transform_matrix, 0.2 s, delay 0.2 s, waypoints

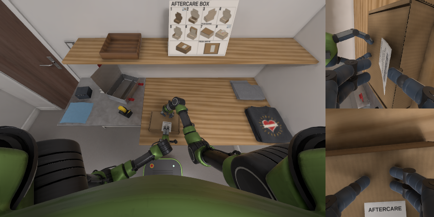R 525 -41 97, 0 0 -100, -10 -100 0, 29, tips 0 -24 146, 12 23 147, -12 22 146. L 375 -27 137, 86 -9 -50, -50 5 -86, 23, tips 0 19 143, 12 -21 145, -12 -21 145. Base. Head 0 60. Camera 98 0 966, 50 0 -87, 0 -100 0
right matrix: 0.995 -0.099 0.003 0.525 -0.099 -0.995 -0.001 -0.041 0.003 0.001 -1.000 0.097; gripper: 0.029; thumb: 0.000 -0.024 0.146; index: 0.012 0.023 0.147; middle: -0.012 0.022 0.146
left matrix: -0.109 -0.501 0.859 0.375 -0.994 0.054 -0.095 -0.027 0.001 -0.864 -0.503 0.137; gripper: 0.023; thumb: 0.000 0.019 0.143; index: 0.012 -0.021 0.145; middle: -0.012 -0.021 0.145
base: 0.000 0.000 0.000
head: 0.001 1.048

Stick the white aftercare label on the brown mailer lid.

right matrix: 0.995 -0.098 0.000 0.525 -0.098 -0.995 0.000 -0.041 0.000 0.000 -1.000 0.095; index: 0.012 0.022 0.147; middle: -0.012 0.022 0.147
left matrix: -0.109 -0.546 0.831 0.402 -0.994 0.054 -0.095 -0.030 0.007 -0.836 -0.549 0.184; thumb: 0.000 0.017 0.143; index: 0.012 -0.020 0.144; middle: -0.012 -0.019 0.145
head: -0.001 1.048
